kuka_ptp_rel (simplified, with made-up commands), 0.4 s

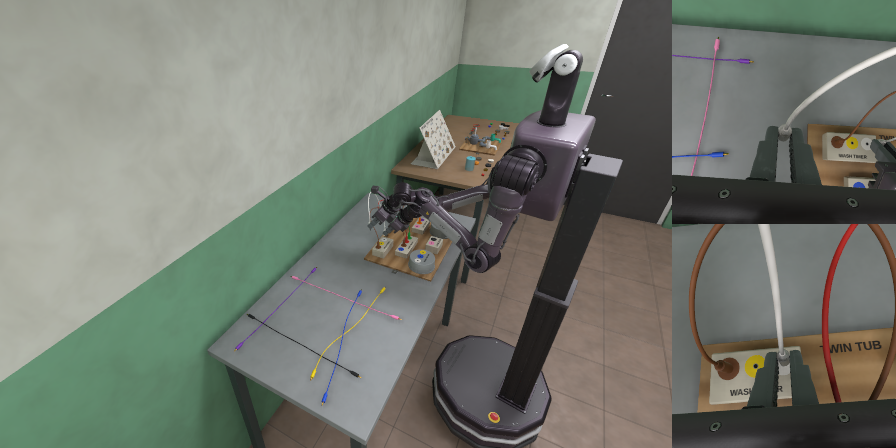R joints 24 1 -52 65 12 -51 35, 595 37 99, 61 8 -79, 13 -99 0, 11. L joints 3 3 -12 111 42 -77 -23, 552 225 261, 57 8 -82, 13 -99 0, 11. Torso joints 911. Base. Camera -135 1258 1095, 54 -63 -56, -78 -63 -4

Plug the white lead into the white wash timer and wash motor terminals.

R: PTP_REL {A1 0.09, A2 -0.69, A3 -0.35, A4 -2.00, A5 0.30, A6 1.41, A7 0.22}
R: GRIP(5.9)
L: GRIP(5.9)
